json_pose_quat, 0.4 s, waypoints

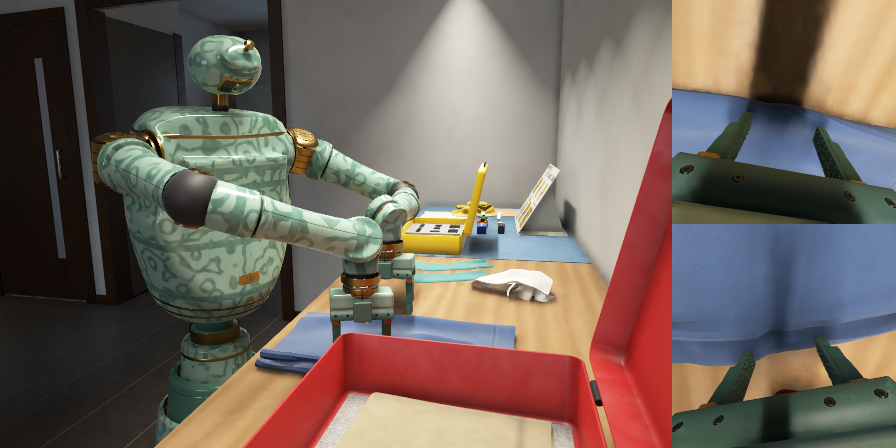R 526 -45 36, -1 0 -100, 73 69 -1, 75. L 428 180 43, 4 1 -100, 92 39 4, 75. Base. Camera 1090 -730 432, -66 73 -17, 75 67 -3
{"right": {"position": [0.526, -0.045, 0.036], "rotation": [0.003, -0.396, -0.918, 0.002], "gripper": 0.075}, "left": {"position": [0.428, 0.180, 0.043], "rotation": [0.015, 0.551, 0.834, 0.014], "gripper": 0.075}, "base": [0.000, 0.000, 0.000]}

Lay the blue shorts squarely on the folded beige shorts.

{"right": {"position": [0.525, -0.045, 0.030], "rotation": [0.001, -0.396, -0.918, 0.000]}, "left": {"position": [0.427, 0.180, 0.037], "rotation": [0.018, 0.550, 0.835, 0.016]}}
